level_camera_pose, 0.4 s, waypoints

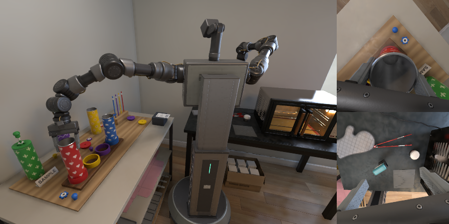R 672 347 1490, 0 100 0, 100 0 -2, 110. L -476 467 596, 7 97 -23, -96 0 -29, 73. Base. Camera 1532, 0 43 90, 100 0 0
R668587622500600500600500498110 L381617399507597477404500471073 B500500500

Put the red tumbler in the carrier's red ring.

L381619399507597477404500471065
